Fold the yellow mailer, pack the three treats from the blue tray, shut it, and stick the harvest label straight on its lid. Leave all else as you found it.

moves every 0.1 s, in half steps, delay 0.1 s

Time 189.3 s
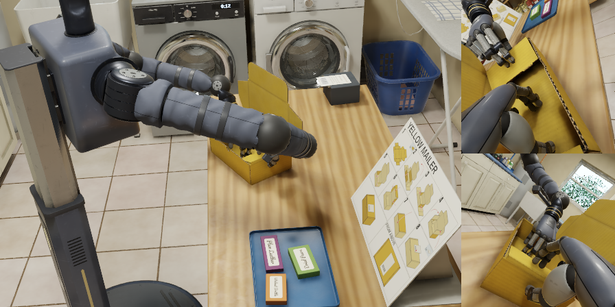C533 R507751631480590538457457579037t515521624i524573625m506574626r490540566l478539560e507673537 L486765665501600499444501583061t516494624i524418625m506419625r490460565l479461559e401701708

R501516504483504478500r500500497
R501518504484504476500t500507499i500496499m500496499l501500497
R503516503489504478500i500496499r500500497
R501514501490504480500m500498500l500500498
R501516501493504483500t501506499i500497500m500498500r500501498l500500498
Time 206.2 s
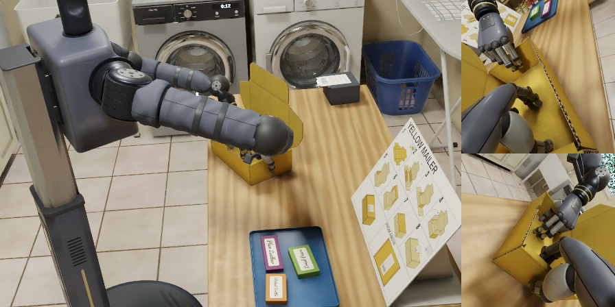C533 R509759629517596521452489587013t514532625i523560624m506559624r490544556l478542551e506672534 L486765665501600499444501583059t514490624i524417625m506415625r490460565l479461559e401702708

R503502497489502512500t501473500i500523499m500523500r500497510
R503498500488500513500t500484499m500513499r500498509
R502492506488498513500m500506499r500499508l500500502
R502482509486498515500r500500506
R502468509486500518500r500500503
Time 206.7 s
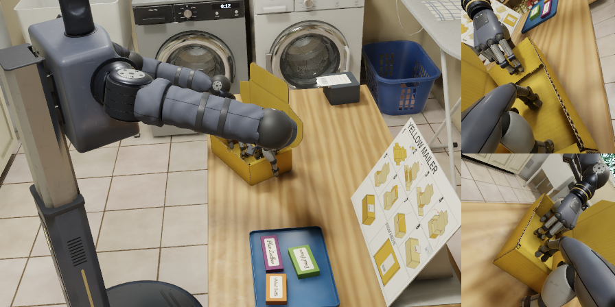C533 R508757628510599513453493588072t515504625i524590625m506590626r490540566l478540556e508669537 L486765664501600499444501583060t515491624i524417625m506416625r490460565l479461559e401702708

R504456507486500515500r500500499l500500502
R504450504488500511500
R512462492r500500498l501500501
R520478474498500504500l501499501
R531484457503500503500
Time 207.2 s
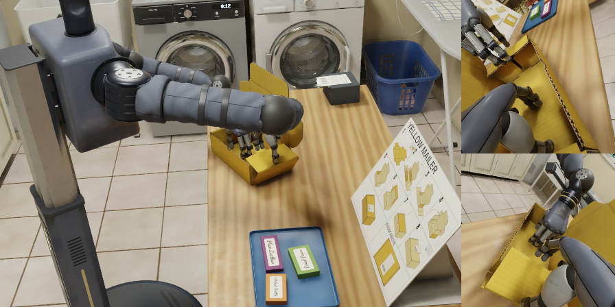C533 R509745628499600503453497588073t515503625i524590625m506591625r490540567l478540559e509662538 L486765665501600499444501583060t515491624i524417625m507416625r490460565l479461559e401701708

R541480447503500503500
R560482444505500503500
R578484450508502506500
R592494462512502508500
R599500476512502508500
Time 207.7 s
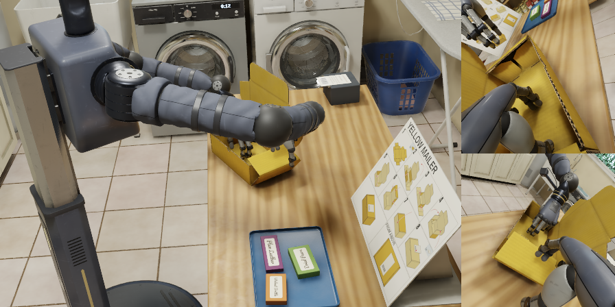C533 R522739614496600508454491588073t515503625i524590625m506591625r490540566l479539560e506662526 L486765664501600499444501583060t515491624i524417625m507416625r490460565l479461559e401701708

R603504484512504508500
R603504489514504507500
R592498507515504508500
R572488527515504508500
R530482546510502505500
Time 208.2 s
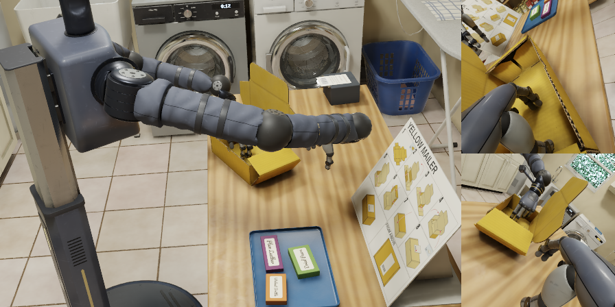C533 R547738610489597522458475587073t515503625i524590625m506591625r490540566l479539560e508670538 L486765664501600499444501583060t515491624i524417625m507416625r490460565l479461559e401701708

R492482555
R480482550500502500500
R483488539501502501500
R493496522
hold
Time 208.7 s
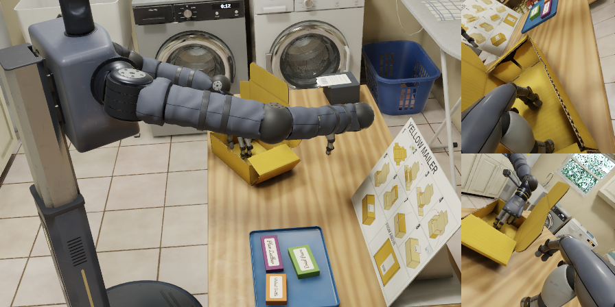C533 R547732622487595528460469586073t515503625i524590625m506591625r490540566l479539560e508670544 L486765664501600499444501583060t515491624i524417625m507416625r490460565l479461559e401701708

hold
hold
hold
R512514489
R519524473504500502500
R514530456510498505500
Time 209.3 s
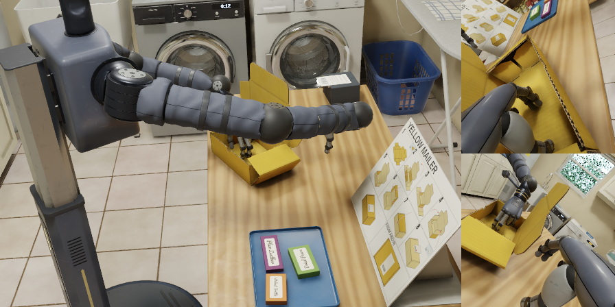C533 R547733622487595528460469586073t515503625i524590625m506591625r490540566l479539560e508671544 L486765665501600499444501583060t515491624i524417625m507416625r490460565l479461559e401701708

R500532446512498508500
R468526448519498510500
R435518456525496513500
R414512464527496516500
R411510475527496516500
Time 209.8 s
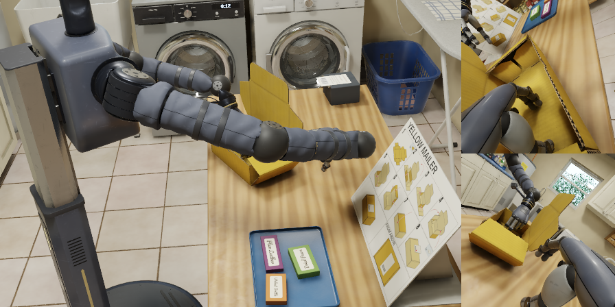C533 R541739609479588542461453579073t515503625i524590625m506591625r490540566l479539560e504677532 L486765665501600499444501583060t515491624i524417625m507416625r490460565l479461559e401701708

R418518498525496513500e473520452
R429528523521498511500
R448534538512498508500
R467536548507498505500
R474546552
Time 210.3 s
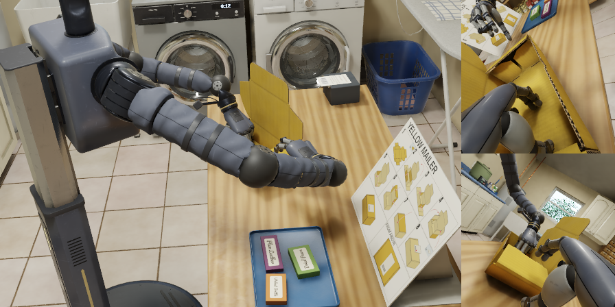C533 R519743610470576558465435567073t515503625i524590625m506591625r490540566l479539560e498684521 L486765664501600499444501583060t515491624i524417625m507416625r490460565l479461559e401702708

R477554552
R480538544
R485516535
R488500529496502498500
R488494526495502497500
